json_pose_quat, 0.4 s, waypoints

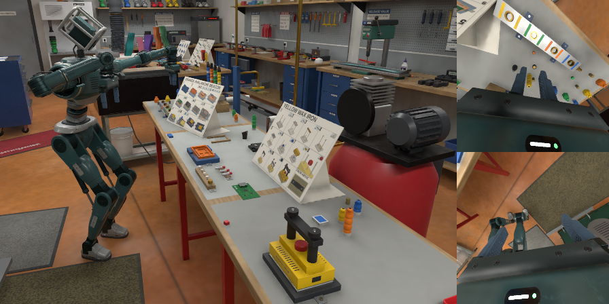R 357 -333 232, 0 0 -100, 0 -100 0, 110. L 438 357 207, -1 1 -100, -77 64 1, 26. Base. Camera 1219 -1906 622, -17 92 -36, 98 18 -1
{"right": {"position": [0.357, -0.333, 0.232], "rotation": [0.001, -1.000, 0.000, 0.000], "gripper": 0.110}, "left": {"position": [0.438, 0.357, 0.207], "rotation": [0.003, 0.426, -0.905, -0.006], "gripper": 0.026}, "base": [0.000, 0.000, 0.000]}

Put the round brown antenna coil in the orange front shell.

{"left": {"position": [0.440, 0.364, 0.045], "rotation": [0.003, 0.418, -0.909, -0.006]}}
